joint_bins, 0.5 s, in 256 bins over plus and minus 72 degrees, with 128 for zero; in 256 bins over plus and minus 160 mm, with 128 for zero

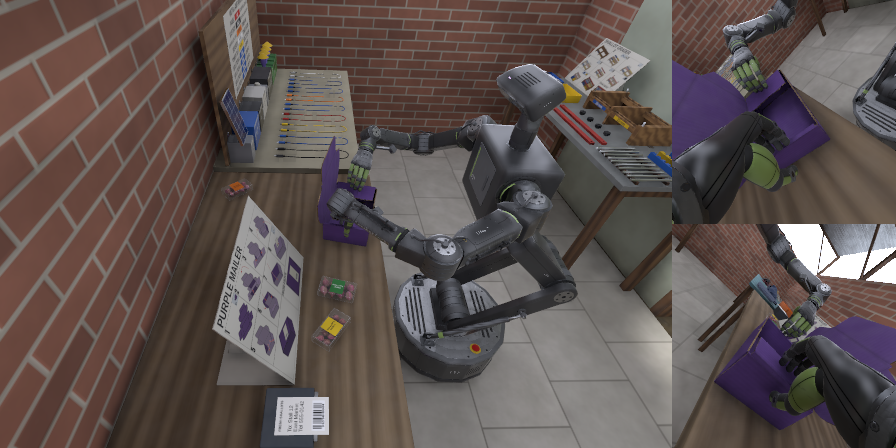R joints 36 43 -27 100 103 -64 -61, 481 -131 80, 25 45 -86, 5 88 47, 41, tips 15 20 125, 22 77 126, 4 75 125, -12 74 122, -27 76 109. L joints 86 36 -83 75 119 -75 -65, 519 121 93, 2 -2 -100, 17 99 -2, 33, tips 15 -23 124, 20 -71 126, 4 -70 126, -12 -71 122, -27 -73 110. Torso joints 307. Base. Camera 561 972 905, 0 -73 -68, -100 -4 4

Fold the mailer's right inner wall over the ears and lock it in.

140 126 111 133 92 127 140 73 128 134 127 128 125 127 128 125 127 128 125 128 128 124 128 128 128 128 128 128 128 128 95 128 128 128 129 128 127 128 128 128 128 128 128 128 128 128 128 128 128 128
